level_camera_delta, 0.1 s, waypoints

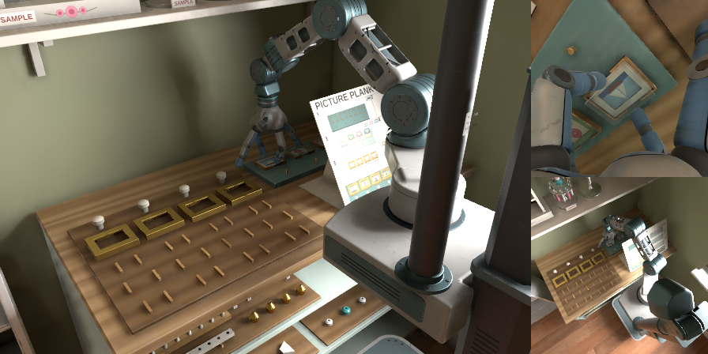R -8 597 1238, 1 100 0, -59 0 81, 51, tips 0 -35 157, 112 0 148, 0 35 157, -112 0 148. Base. Camera 645, -2 48 88, 100 4 0

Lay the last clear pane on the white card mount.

R500500500499501500486t500503499i500500500m500495499r500500500 B500500500
